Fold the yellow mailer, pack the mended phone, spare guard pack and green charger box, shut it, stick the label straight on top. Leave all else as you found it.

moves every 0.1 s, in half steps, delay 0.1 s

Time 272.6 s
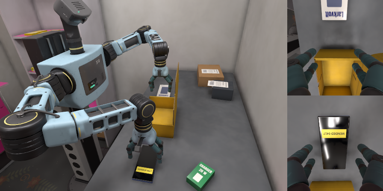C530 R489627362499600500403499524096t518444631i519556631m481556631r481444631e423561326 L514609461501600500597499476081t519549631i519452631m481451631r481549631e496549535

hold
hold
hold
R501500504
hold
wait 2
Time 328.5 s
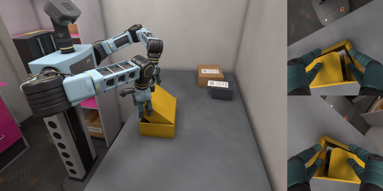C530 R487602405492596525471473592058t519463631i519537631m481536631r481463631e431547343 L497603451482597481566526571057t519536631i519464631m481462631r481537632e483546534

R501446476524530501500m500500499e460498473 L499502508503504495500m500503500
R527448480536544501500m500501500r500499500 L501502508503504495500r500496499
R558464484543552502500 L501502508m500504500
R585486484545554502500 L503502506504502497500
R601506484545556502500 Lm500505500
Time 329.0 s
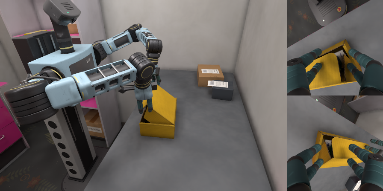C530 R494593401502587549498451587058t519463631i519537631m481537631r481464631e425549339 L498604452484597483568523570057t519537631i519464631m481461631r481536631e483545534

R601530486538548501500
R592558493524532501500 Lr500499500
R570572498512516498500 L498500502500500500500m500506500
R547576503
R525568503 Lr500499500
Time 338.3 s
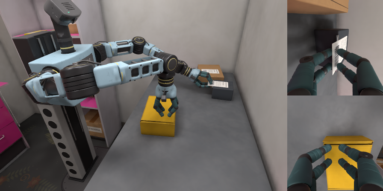C530 R513605400500600500402500521014t518485631i519515631m481515631r481485631e447546360 L591619487584542465539409484004t519510631i519490631m481488631r481510631e483567541

Lt500495500i500505500m500504500r500495500
Lt500497500i500505500m500504500r500495500
Lt500501500i500500499m500504500r500499500
Lt500498499i500503499m500501500r500497499
Lt500492496i500512494m500509495r500489494
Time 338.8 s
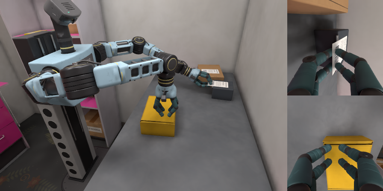C530 R513605400500600500402500521014t518485631i519515631m481515631r481485631e447546360 L591619487584542465539409484000t519508631i519492632m481492631r481508632e483567541

Lt500486493i500520489m500517490r500480489
Lt500484492i500525486m500522487r500475486
Lr500476486
L496496501i500523487m500520489
L496490501
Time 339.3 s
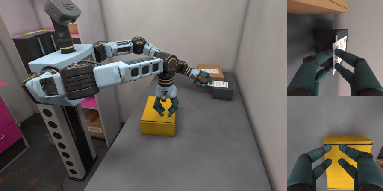C530 R513605400500600500402500521014t518485631i519515631m481515631r481485631e447546360 L591619487584542465539409484000t519505630i519494631m481494630r481505631e483567541

L494470501
L492442501
L490418501
L488404504
L488408500e490430497
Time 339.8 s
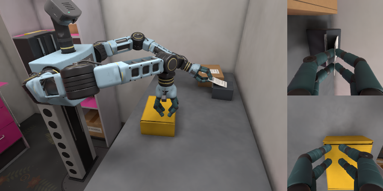C530 R513605400500600500402500521014t518485631i519515631m481515631r481485631e447546360 L590609487584542465539409484000t519506630i519495631m481494630r481505631e482560542

L483422496e488442500
L458444474500496502500e484478518
L415468443501494504500e481506535
L382482420501494504500
L366490410502494502500
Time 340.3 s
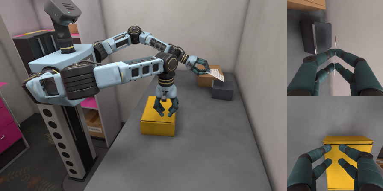C530 R513605400500600500402500521014t518485631i519515631m481515631r481485631e447546361 L581596482584543467541410485000t519506630i519495631m481494630r481505631e478550546

L370492409502494500500
L379494414500492502500
L383494418500492502500
L384496420501492504500
L381496418500492502500
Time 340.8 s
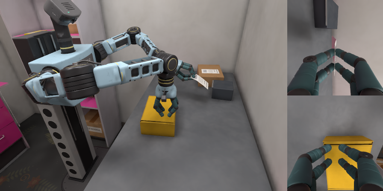C530 R513605399500600500402500521014t518485631i519515631m481515631r481485631e447546361 L555595463585545472543411486000t519506630i519495631m481494630r481505631e478551547

L381496418500492502500
L383496418500492502500e529476423
L383494418501492504500
L381494418
L375494413500494502500
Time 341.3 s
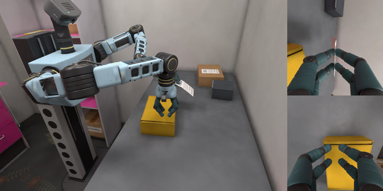C530 R513605399500600500402500521014t518485631i519515631m481515631r481485631e447546361 L531594446586547478545412488000t519506630i519495631m481494630r481505631e483547534

L372496411500494502500e516482370
L372496411500492502500e506480360
L397496430500494502500e496482383
L435498457
hold
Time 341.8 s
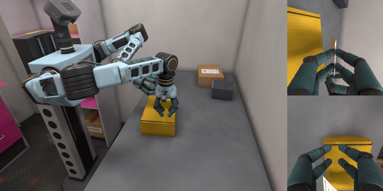C530 R513605399500600500402500521014t518485631i519515631m481515631r481485631e447546361 L507593429586548482547412490000t519506630i519495631m481494630r481505631e486543508

hold
hold
hold
L498518500
L498536500
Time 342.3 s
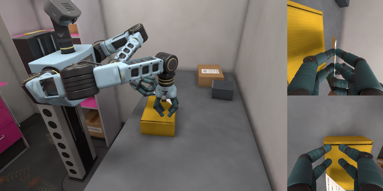C530 R513605399500600500402500521014t518485631i519515631m481515631r481485631e447546361 L505594428586548482547412490000t519506630i519495631m481494630r481505631e486542504

L498546500500500502500
L496546503501500504500
L490542503501500506500
L486538504501500506500
L480536505501500508500
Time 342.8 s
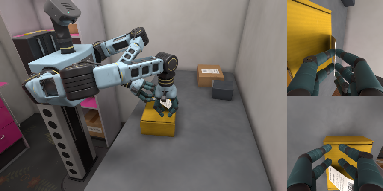C530 R513605399500600500402500521014t518485631i519515631m481515631r481485631e447546361 L504603428585550482549413490000t519506630i519495631m481494630r481505631e487546502

R499500506 L477538505501500510500
R511504533 L477534505502500512500
R521508566 L478530505502500512500
R525514593 L485522506501500510500
R519518608e540508581 L491516505501500508500
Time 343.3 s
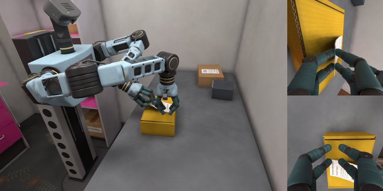C530 R516607408500600500402500521014t518485631i519515631m481515631r481485631e451547367 L500611429580557483556418489000t519506630i519495631m481494630r481505631e488551501

R511524604
R504530588
R500534561
R497538535
R498532514
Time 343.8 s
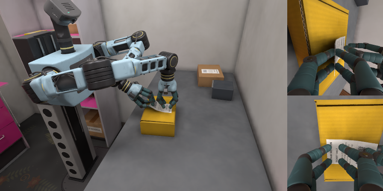C530 R518612424500600500402500521014t518485631i519515631m481515631r481485631e456549379 L499612429579559483558419488000t519506630i519495631m481494630r481505631e488551501

R497526505
R496518503
R496514501
R498510500
Rm500502501r500500501
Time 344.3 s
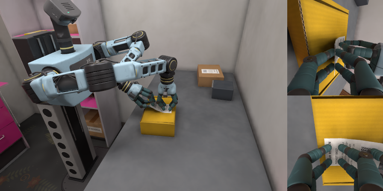C530 R518616425501600500402501521013t519485630i519514631m481514630r481485630e456551380 L499612429579559483557419488000t519506630i519495631m481494630r481505631e488551501

Rt500500501
Ri500499500m500500501
Rt500503499i500493498m500493498r500506498
Rt500507497i500488495m500488495r500511495
Rt500504499i500492497m500492497r500508498
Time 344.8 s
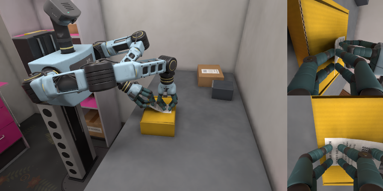C530 R518616425501600500402501521004t519489629i519509629m481509629r481490629e456552380 L499612429579559483558419488000t519506630i519495631m481494630r481505631e488551501

Rt500501500i500498499m500498499r500502499
Rt500493503i500509503m500509503r500492503
Rt500492504 L498500500
Rt500491504r500492503
Rt500491504i500504502m500506502r500493503
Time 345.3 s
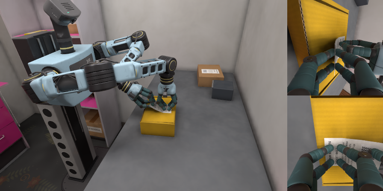C530 R517616426501600500402501521007t519489630i519512630m481512630r481489629e456552380 L499612429579559483557419488000t519506630i519495631m481494630r481505631e488551501

Rt500491503i500502501m500505502r500493503
Rt500490503i500502501
Rt500490503r500493503
Ri500502501
Rt500491502m500505501r500493502
Rr500493502 Lt500492496i500512494m500510495r500488494
Rt500492502i500502500 Lt500501500i500500501m500499500r500501500
Rr500493501 L498498502t500502500i500498500m500498500r500502500
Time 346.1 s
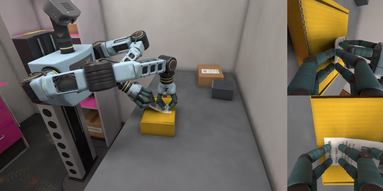C530 R517616426501600500402501521015t519484631i519515631m481515631r481486631e456551380 L499612429579559483557419488000t519506630i519495631m481494630r481505631e488551501

L500496502t500504500i500496500m500496500r500504500
Rm500504502r500493502 L500496500t500508500i500490499m500492500r500509499
L500496500i500489499m500491500
Rt500494502 L498496500i500491499m500495501r500506500
L492496501i500494499
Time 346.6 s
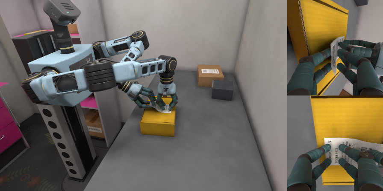C530 R517616426501600500402501521016t519483631i519516631m481515631r481484631e456551380 L499612429579559483557419488014t519514631i519484631m481485630r481514630e488551501

Rt500495502i500499500r500495501 L488496504t500501500
Rr500496501 L482498505i500499499
Rt500495502m500503501 L480498505i500501499
Rt500495502
Li500502499
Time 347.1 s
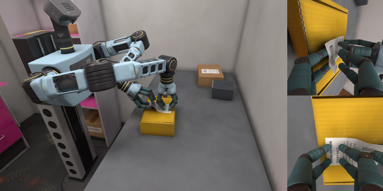C530 R517616426501600500402501521014t519485631i519515631m481517632r481483631e456551380 L498612429579558483557419488019t519516631i519480631m481484631r481515631e488551501

Rm500501500r500497502 Li500502499
Rm500500501r500498502 Li500503499
Rt500495502m500499500 L496498503
L494498503i500503499
Rr500498501 L484498504502496500500
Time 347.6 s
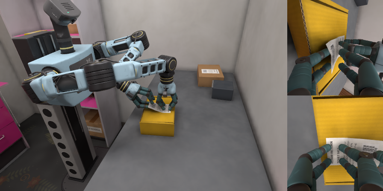C530 R518616426501600500402501521014t519484632i519515631m481517632r481484632e456551380 L497612430579558483557419488017t519516631i519483631m481484631r481515631e488551501

Rt500495501m500498499r500498501 L472498504
Rr500498501 L464498505500496500500
L461494508
L461490508i500500501
R498508498 L457486508i500499501e493490481
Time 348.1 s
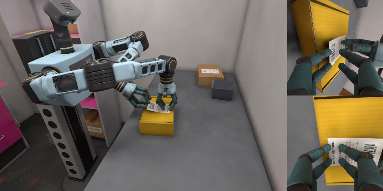C530 R517616426501600500402501521015t518484631i519515631m481515631r481485631e456551380 L492611431580558484557419489015t519516631i519485630m481484631r481515631e488551498

R492494499500496502500r500498500 L441482510e485470468
R482478503t500496501 L431482512e476454457
R463468507500496500500r500499500 L447486510e479460467
R441466512499498496500t500502500r500501500 L469490506
R427482514499498494500t500504499r500502500
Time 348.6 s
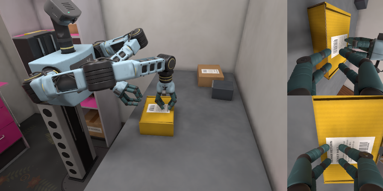C530 R514613426501600500402501519018t518480632i519515631m481515631r481483632e455548376 L480608433580558484557419489015t519516631i519484631m481484631r481515631e484545491

R423500515t500504499
R441520510500500498500
R462530505
R480532503
R492528501
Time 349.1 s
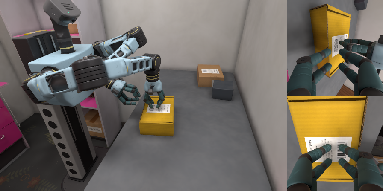C530 R502614428504600500402504519014t518485631i519515631m481515631r481485632e452545371 L479607433580558485558419489015t519516631i519484631m481484631r481515631e484544491

hold
R496504501
R497472492499500504500
R495438478501500508500r500500499
R488424445 L498500500
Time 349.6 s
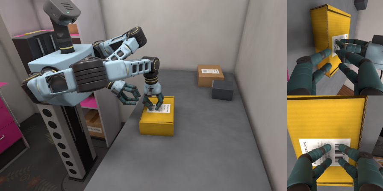C530 R501615428503600500402503519014t519485631i519515631m481515631r481485631e451545370 L480607433580559485558419489015t519516631i519484631m481484631r481515631e484544491

R479438410
R474456385
R474466372
R473470368498500502500r500500501e432494423
R471470369e429494429
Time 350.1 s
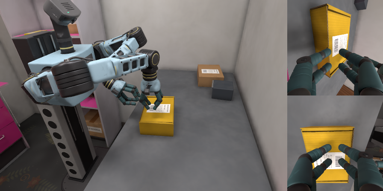C530 R498603407501600501402501519014t519485631i519515631m481515631r481485631e439542353 L479607433580558485558419489015t519516631i519484631m481484631r481515631e484544491

R471470369
R472472377
R479480412
hold
hold
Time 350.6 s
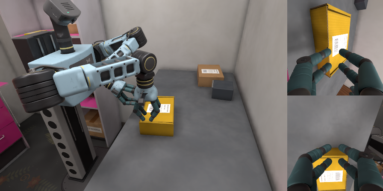C530 R493598383501600501402500519014t519485631i519515631m481515631r481485631e427543342 L479607432580558485557419489015t519516631i519484631m481484631r481515631e484544491

hold
hold
hold
R497494494t500489500i500512500m500512500r500489500 L498480502t500513500i500488500m500488500r500513500e493476505
R496492486t500478500i500522500m500522500r500478500 L498460502t500521500i500479500m500479500r500522500e483452510
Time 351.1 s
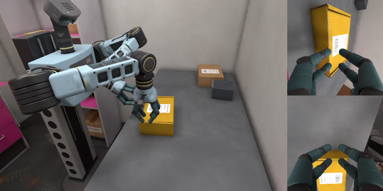C530 R493597382500600500402500519014t519485631i519515631m481515631r481485631e427543342 L479607433580559485558419489015t519516631i519484631m481484631r481515631e484544491

R495488482 L498446502e476436516
R493488481 L496442501r500512500e474434518
R495488480 L496440503t500504500e479448523
R495488480 L498440502e485462524
R495488480 L498440502
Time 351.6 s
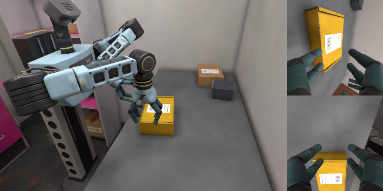C530 R492595377500600500402500519057t519463631i519536631m481536631r481464632e424543341 L479596433580559485558419489056t519537631i519464631m481464631r481536631e479531495

R495488482 L500444502m500499500
R496492488 L498460502
R497494494 L498480502
hold
hold
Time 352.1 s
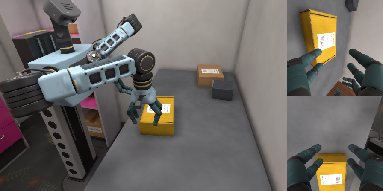C530 R491594374500600500402500519057t519463631i519536631m481537631r481463631e423543340 L479588433580559485558419489057t519537631i519463631m481463631r481537631e478529498

hold
hold
hold
R499498504 L499500504
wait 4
L498498502
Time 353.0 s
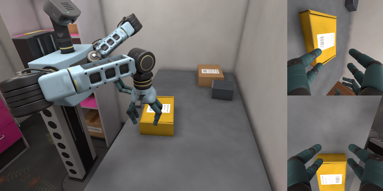C530 R491594374500600500402500519057t519463631i519536631m481537631r481463631e423543340 L479588433580558485558419489057t519537631i519463631m481463631r481537631e478529498

hold
hold
hold
hold
hold
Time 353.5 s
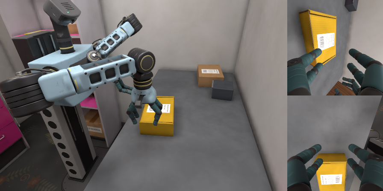C530 R491594374500600500402500519057t519463631i519536631m481537631r481463631e423543340 L479587433580558485558419489057t519537631i519463631m481463631r481537631e478529498

done
